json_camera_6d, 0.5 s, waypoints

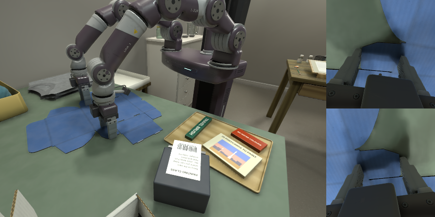R -382 -42 758, 0 90 43, -63 -34 70, 71. L -204 77 569, -10 83 55, -62 -48 62, 71. Base. Camera 379, 2 -86 -52
{"right": {"position": [-0.382, -0.042, 0.758], "rotation": [-0.778, 0.273, -0.565, -0.628, -0.337, 0.702], "gripper": 0.071}, "left": {"position": [-0.204, 0.077, 0.569], "rotation": [-0.777, 0.280, -0.564, -0.622, -0.484, 0.616], "gripper": 0.071}, "base": [0.000, 0.000, 0.000]}

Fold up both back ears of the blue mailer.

{"right": {"position": [-0.377, -0.045, 0.749], "rotation": [-0.778, 0.269, -0.567, -0.628, -0.329, 0.705], "gripper": 0.067}, "left": {"position": [-0.209, 0.067, 0.569], "rotation": [-0.776, 0.279, -0.565, -0.621, -0.489, 0.612], "gripper": 0.068}, "base": [0.000, 0.000, 0.000]}
